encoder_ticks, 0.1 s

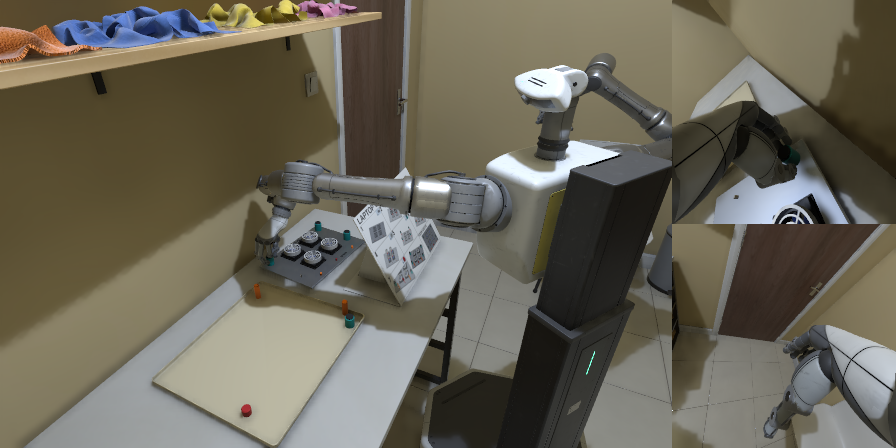R joints -14 85 52 128 91 -91 31, 427 -522 362, 0 0 -100, 100 0 0, 104, tips 9 -10 133, 25 112 135, 7 113 135, -11 113 131. L joints 76 66 -98 62 -101 89 -50, 614 557 42, 0 0 -100, 45 -89 0, 28, tips 15 -28 134, 26 -73 135, 7 -72 135, -11 -44 71. Torso joints 662. Base. Camera -539 856 819, 78 -38 -49, -46 -89 -5
1886,3013,2637,3500,3078,1010,2397,104,9,-10,133,25,112,135,7,113,135,-11,113,131,2918,2803,930,2752,897,3061,1477,28,15,-28,134,26,-73,135,7,-72,135,-11,-44,71,662,0,0,2048

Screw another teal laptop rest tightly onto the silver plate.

1886,3013,2637,3500,3078,1010,2397,104,9,-10,133,25,112,135,7,113,135,-11,113,131,2919,2802,930,2751,896,3061,1476,21,16,-32,134,26,-68,135,7,-67,135,-11,-44,70,662,0,0,2048
